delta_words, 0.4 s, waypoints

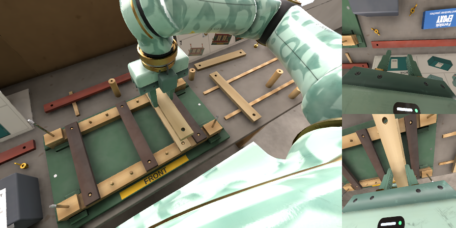R -22 326 243, 1 100 0, 87 -1 49, 33. L -515 329 106, 0 100 -1, -97 -1 -26, 42. Base. Head -30 59. Camera 1287, 0 86 52, 100 0 0

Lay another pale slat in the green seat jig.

R left 39 down 72 near 20 tipleft 1 close 33 L right 0 tipaway 0 B500500500 E501500
